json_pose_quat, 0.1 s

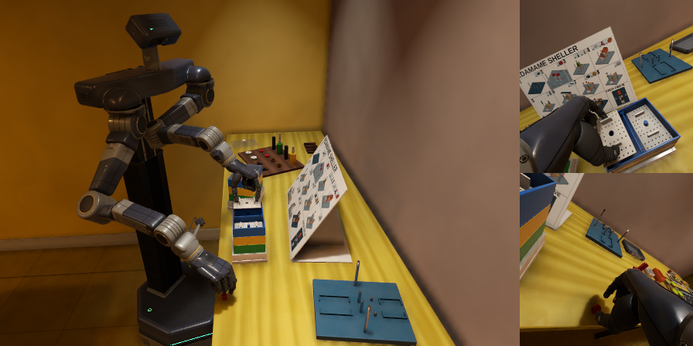R 563 -406 39, 14 2 -99, 98 12 14, 15, tips 15 25 124, 15 68 125, 6 43 74, -10 40 66, -21 39 60. L 495 -134 180, 12 -22 -97, -85 -52 1, 33, tips 15 -14 124, 15 -79 125, 6 -45 63, -11 -43 56, -22 -42 51. Base. Camera 998 -1000 795, -41 79 -46, 89 45 -2
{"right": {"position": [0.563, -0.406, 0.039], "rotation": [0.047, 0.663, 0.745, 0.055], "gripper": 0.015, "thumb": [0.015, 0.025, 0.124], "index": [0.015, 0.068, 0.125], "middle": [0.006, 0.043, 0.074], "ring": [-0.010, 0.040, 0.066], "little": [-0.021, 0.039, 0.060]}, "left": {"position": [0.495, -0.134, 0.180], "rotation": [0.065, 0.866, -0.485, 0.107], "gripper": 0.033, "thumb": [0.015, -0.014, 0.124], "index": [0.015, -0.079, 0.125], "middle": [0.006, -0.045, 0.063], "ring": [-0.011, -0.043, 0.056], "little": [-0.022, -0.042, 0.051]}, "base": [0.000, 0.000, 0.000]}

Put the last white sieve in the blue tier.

{"right": {"middle": [0.006, 0.044, 0.074], "little": [-0.021, 0.040, 0.060]}, "left": {"position": [0.495, -0.135, 0.170], "rotation": [0.067, 0.865, -0.486, 0.108], "gripper": 0.018, "thumb": [0.016, -0.026, 0.123], "index": [0.016, -0.066, 0.123], "middle": [0.007, -0.045, 0.063]}}
